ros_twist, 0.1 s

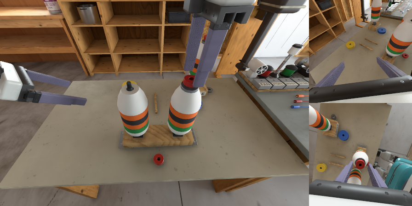R 407 -96 325, 0 0 -100, -99 -14 0, 58. L 473 289 207, 52 -48 -71, -69 -73 0, 128. Base. Head 0 46. Camera 150 0 489, 69 0 -72, 0 -100 0

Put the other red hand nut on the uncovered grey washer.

right_twist: {linear: {x: 0.051, y: -0.143, z: 0.109}, angular: {x: 0.00, y: 0.00, z: 0.00}}
right_gripper: {position: 0.098}
left_twist: {linear: {x: 0.000, y: 0.000, z: 0.000}, angular: {x: 0.00, y: 0.00, z: 0.00}}
left_gripper: {position: 0.128}
cmd_vel: {linear: {x: 0.000, y: 0.000}, angular: {z: 0.00}}
head: {pan: 0.00, tilt: 0.00}
